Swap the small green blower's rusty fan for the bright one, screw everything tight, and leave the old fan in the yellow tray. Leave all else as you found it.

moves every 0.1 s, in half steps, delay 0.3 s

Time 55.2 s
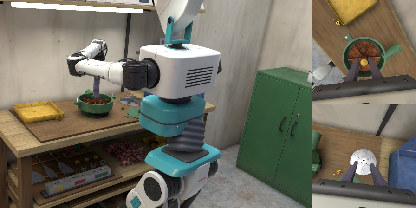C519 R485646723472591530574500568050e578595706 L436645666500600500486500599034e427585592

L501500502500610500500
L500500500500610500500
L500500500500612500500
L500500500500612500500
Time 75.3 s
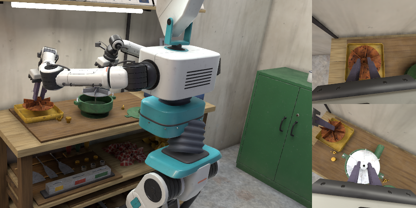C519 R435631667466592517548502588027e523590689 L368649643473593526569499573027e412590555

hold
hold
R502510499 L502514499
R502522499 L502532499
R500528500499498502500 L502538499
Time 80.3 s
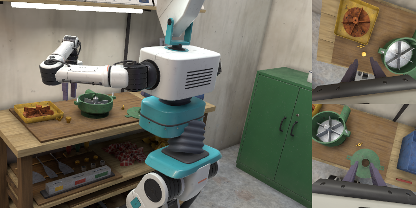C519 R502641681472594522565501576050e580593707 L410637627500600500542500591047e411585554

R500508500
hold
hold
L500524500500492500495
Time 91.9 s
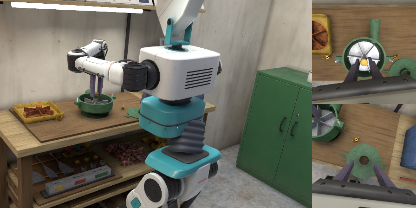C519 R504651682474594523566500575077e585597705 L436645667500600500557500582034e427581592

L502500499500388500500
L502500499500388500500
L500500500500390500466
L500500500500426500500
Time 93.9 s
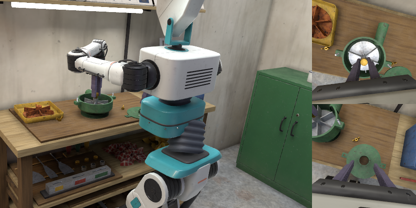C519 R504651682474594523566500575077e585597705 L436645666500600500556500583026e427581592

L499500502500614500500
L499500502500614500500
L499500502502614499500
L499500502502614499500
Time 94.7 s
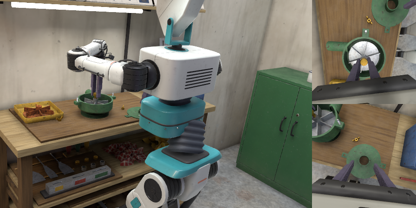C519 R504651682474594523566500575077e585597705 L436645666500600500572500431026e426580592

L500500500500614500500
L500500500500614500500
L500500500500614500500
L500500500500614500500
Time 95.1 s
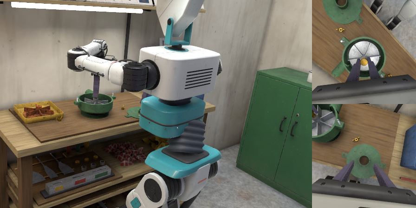C519 R504651682474594523566500575077e585597705 L436645666500600500494500400026e427580592

L500500500500610500510
L500500500500574500508
L500500500500530500500
hold
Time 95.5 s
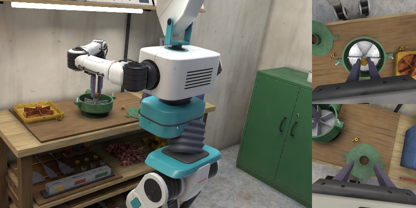C519 R504651682474594523566500575077e585597705 L436645666500600500420500441026e426579592

hold
hold
hold
hold
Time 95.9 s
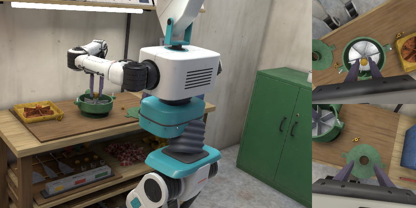C519 R504651682474594523566500575077e585597705 L436645666500600500408500461034e427579592

L500500500500452500500
L500500500500404500500
L500500500500390500500
L500500500500388500500
L500500500500388500500
L500500500502390499500
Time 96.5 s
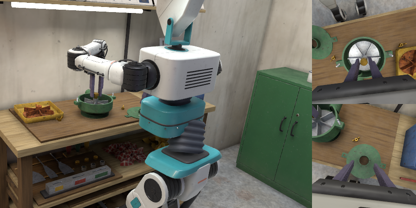C519 R504651682474594523566500575077e585597705 L436645666500600500428500431034e427579592

L500502500502390499500
L498502501500388500500
L500500500500388500500
L500498500500388500500
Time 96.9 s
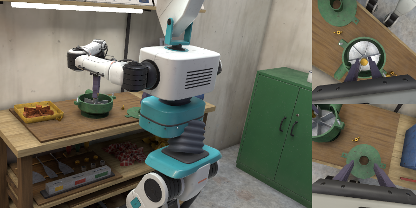C519 R504651682474594523566500575077e585597705 L436645666500600500505500400034e426580592

L500500500500388500500
L501500502500388500500
L500500500500390500500
L500500500500390500500
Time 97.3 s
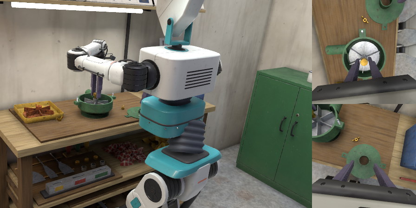C519 R504651682474594523566500575077e585597705 L436645666500600500579500438034e426580592

L500500500500388500500
L500500500500388500500
L500500500500388500500
L500500500500388500500
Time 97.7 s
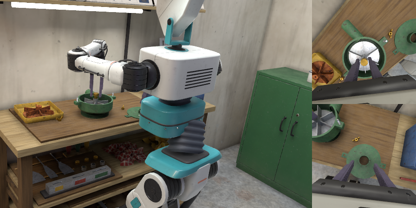C519 R504651682474594523566500575077e585597705 L436645666500600500598500519034e427580592

L500500500500390500500
L500500500500390500500e500508500
L500500500500388500500
L500500500498396501466
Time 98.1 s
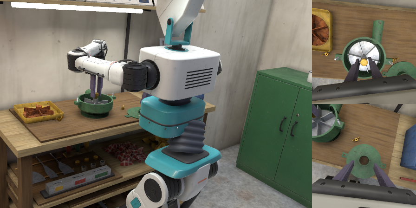C519 R504651682474594523566500575077e585597705 L436645667500600500549500587034e427581592

L500500500498436501500
hold
hold
L498500501502500501500
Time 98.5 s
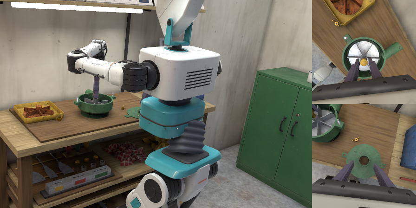C519 R504651682474594523566500575077e585597705 L436645667500600500469500595034e427582592

hold
L498500501500508500500
L498500501500548500500
L498500501500590500500
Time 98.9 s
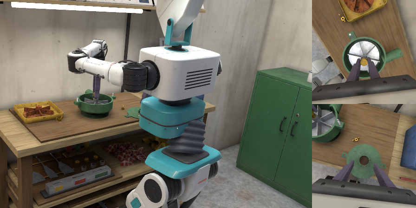C519 R504651682474594523566500575077e585597705 L436645666500600499460501592026e427582592

L498500501500608500500
L498500501500612500500
L498500501500612500500
L498500501500612500500
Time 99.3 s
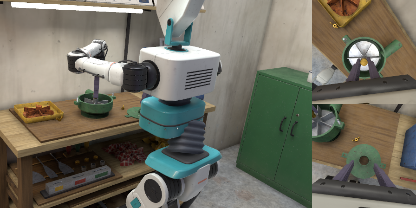C519 R504651682474594523566500575077e585597705 L436645666500600500495500600026e427582592

L498500501500612500500
L498500501500612500500
L498500501500612500500
L498500501500610500500
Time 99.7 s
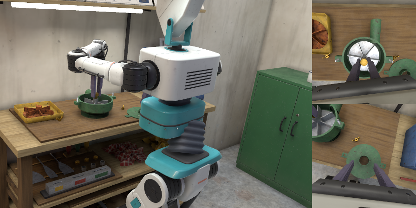C519 R504651682474594523566500575077e585597705 L436645666500600500572500569026e427581592

L498500501500610500500
L498500501500612500500
L498500501500612500500
L498500501500612500500
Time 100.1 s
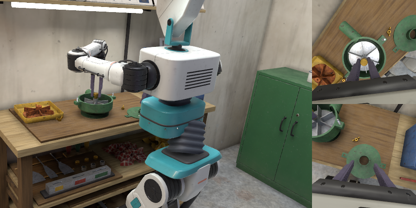C519 R504651682474594523566500575077e585597705 L436645666500600500600500491026e427581592

L498500501500612500500
L498500501500612500500
L498500501500612500500
L498500501500612500500
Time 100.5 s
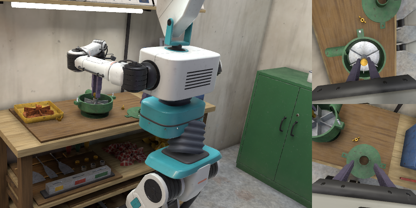C519 R504651682474594523566500575077e585597705 L436645666500600500558500419026e426580592

L498500501500610500500
L498500501500610500500
L498500501500612500500
L498500501500604500510
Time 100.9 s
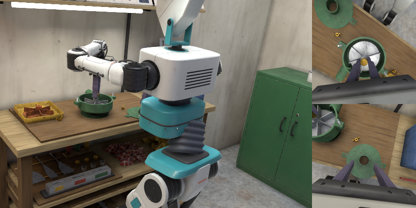C519 R504651682474594523566500575077e585597705 L436645666500600500476500403026e426580592

L498500501500564500508
L498500501500522500500
hold
L502500501500492500500
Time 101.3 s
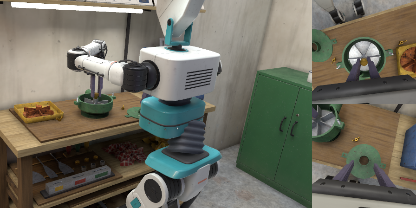C519 R504651682474594523566500575077e585597705 L436645666500600500412500452026e426580592

L502500501500452500500
L500500500500410500500
L500500500500392500500
L500500500500388500500
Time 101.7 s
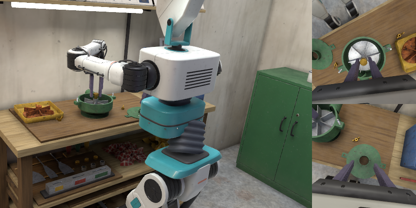C519 R504651682474594523566500575077e585597705 L436645667500600500409500458034e426580592

L502500499500388500500
L500500500500390500500
L500500500500390500500
L500500500500388500500
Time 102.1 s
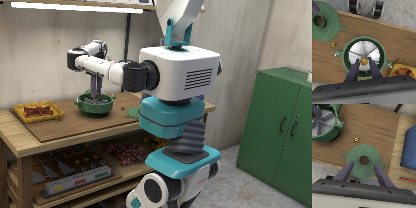C519 R504651682474594523566500575077e585597705 L436645667500600500463500407034e426580592

L500500500500388500500
L500500500500388500500
L500502500500388500500
L500502500500388500500
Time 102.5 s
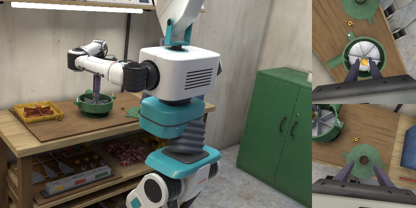C519 R504651682474594523566500575077e585597705 L436645667500600500546500411034e427580592

L500500500502390499500
L500498500502390499500
L500500500500388500500
L500500500498388501500
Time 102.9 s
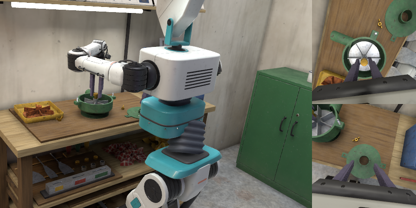C519 R504651682474594523566500575077e585597705 L436645667500600500597500477034e427581592

L500500500500388500500
L500500500500388500500
L500500500500390500500
L500500500500390500500
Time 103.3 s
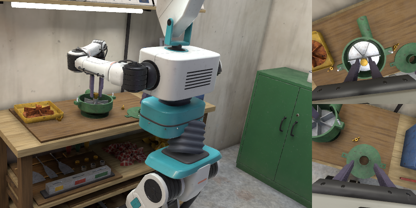C519 R504651682474594523566500575077e585597705 L436645667500600500581500558034e427581592

L500500500500388500500
L500500500500396500466e502512501
L500500500500436500500
hold
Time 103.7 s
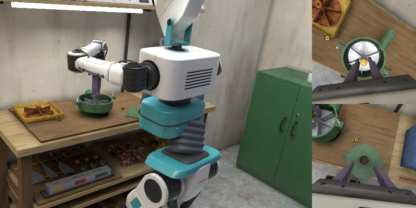C519 R504651682474594523566500575077e585597705 L436645667500600500509500600034e427581592

hold
hold
L498500501500500500500
hold
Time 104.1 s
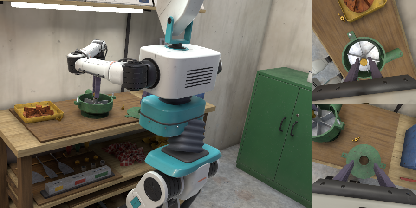C519 R504651682474594523566500575077e586597705 L436645667500600500460500592034e427583592

hold
L498500501500548500500
L498500501500596500500
L498500501501612502500
L498500501501612502500
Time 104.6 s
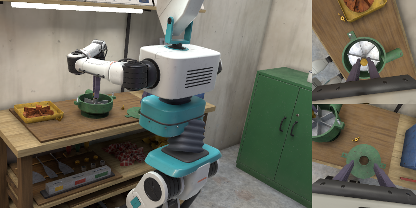C519 R504651682474594523566500575077e586597705 L436645666500600500465500594026e427583592

L498500501500612500500
L498500501500612500500
L498500501500614500500
L498500501500614500500
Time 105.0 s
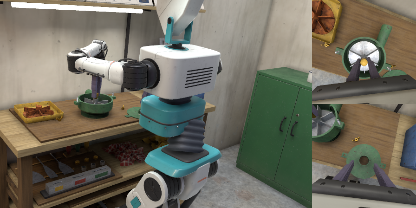C519 R504651682474594523566500575077e586597705 L436645666500600500547500588026e427582592

L498500501500612500500
L498500501500612500500
L498500501500612500500
L498500501500612500500
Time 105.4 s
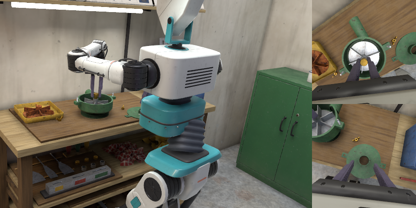C519 R504651682474594523566500575077e586597705 L436645666500600500598500521026e427581592

L498500501500612500500
L498500501500614500500
L498500501500614500500
L498500501500612500500
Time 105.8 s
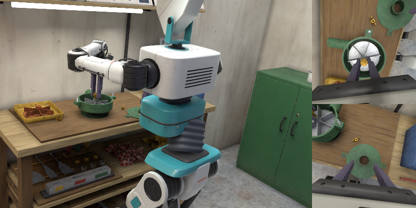C519 R504651682474594523566500575077e586597705 L436645666500600500580500439026e427580592

L498500501500612500500
L498500501500612500500
L498500501500612500500
L498500501500606500500
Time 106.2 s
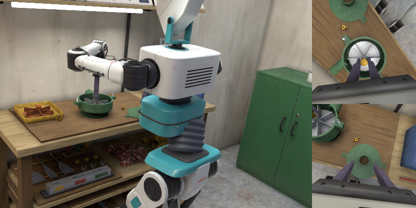C519 R504651682474594523566500575077e586597705 L436645666500600500505500400026e426580592

L500500500500568500500
L500500500500526500500
hold
hold
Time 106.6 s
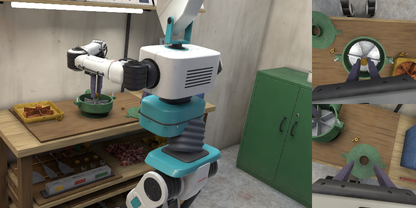C519 R504651682474594523566500575077e586597705 L436645667500600500434500425027e426579592

R495520506500502500497 L500500500500502500513
R489542512500502500494
R487548512
R486546510
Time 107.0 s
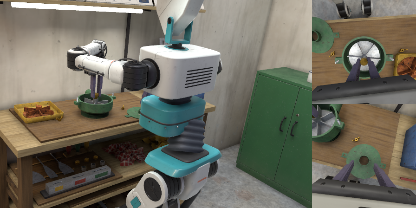C519 R504651682474594523567500575077e586597705 L436645667500600500430500428026e426579592

R488540510
R490534509
R493522506
R499512502500500500460 L500496500
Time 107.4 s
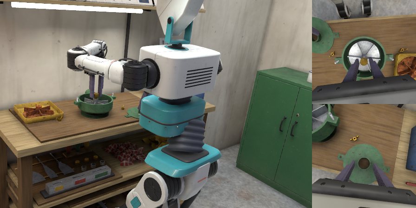C519 R501662685475594523567500574071e585601704 L436645667500600500430500429039e426579592

R500504500500500500460 L500476500
R500502500500500500460 L499454498500498500500
R500502500500500500490 L493444492500488500500
R500502500500500500490 L485446486500472500504
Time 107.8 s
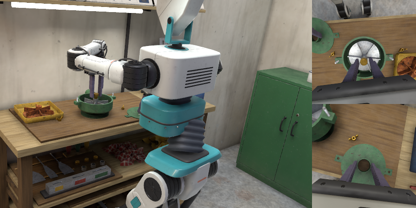C519 R500666686474594523567500574055e585603703 L436645667500600500430500429039e426579592

R500502500500500500490 L476464476498442501500
L467486468498414501506
L462498463499402498500
L459502462499398498503
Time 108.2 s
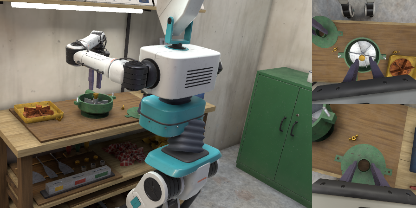C519 R500666686474594523567500574055e585603703 L433633664500600501443500418039e425574590

L459504460500398500500
R500500500 L459504460500398500500
R500494500 L459504460500398500500
R500484500 L459504460500398500505
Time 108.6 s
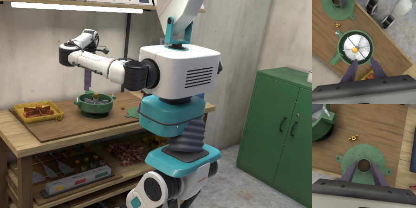C519 R500666686474594523567500574055e585603703 L425632656500600500514500401048e420573582

R498466501 L458502458500398500500
R498456501 L458502458500400500503
R498466501 L459502460499400498500
R500484500 L459502460499398498500
